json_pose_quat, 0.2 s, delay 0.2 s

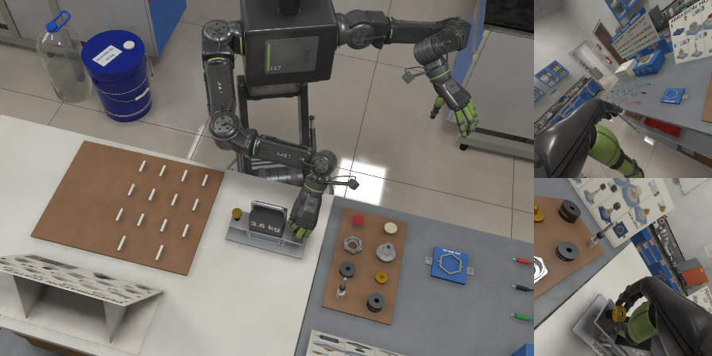R 598 -40 99, -8 -27 -96, 96 -27 0, 20, tips 9 26 124, 24 62 126, 5 60 125, -10 42 56, -22 41 51. L 400 420 270, 22 13 -97, -83 -49 -26, 96, tips 15 12 123, 21 -106 124, 4 -106 125, -13 -107 122, -28 -104 102. Base. Camera 1349 -258 1510, -55 9 -83, 13 99 2
{"right": {"position": [0.598, -0.040, 0.099], "rotation": [0.085, 0.790, 0.596, -0.114], "gripper": 0.020, "thumb": [0.009, 0.026, 0.124], "index": [0.024, 0.062, 0.126], "middle": [0.005, 0.060, 0.125], "ring": [-0.010, 0.042, 0.056], "little": [-0.022, 0.041, 0.051]}, "left": {"position": [0.400, 0.420, 0.270], "rotation": [0.113, -0.861, 0.491, -0.064], "gripper": 0.096, "thumb": [0.015, 0.012, 0.123], "index": [0.021, -0.106, 0.124], "middle": [0.004, -0.106, 0.125], "ring": [-0.013, -0.107, 0.122], "little": [-0.028, -0.104, 0.102]}, "base": [0.000, 0.000, 0.000]}

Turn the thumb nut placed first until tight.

{"right": {"position": [0.597, -0.035, 0.100], "rotation": [0.082, 0.789, 0.597, -0.115], "gripper": 0.040, "thumb": [0.013, 0.018, 0.124], "index": [0.023, 0.073, 0.125], "middle": [0.006, 0.074, 0.125], "ring": [-0.010, 0.040, 0.060], "little": [-0.021, 0.039, 0.054]}, "left": {"position": [0.400, 0.422, 0.269]}, "base": [0.000, 0.000, 0.001]}
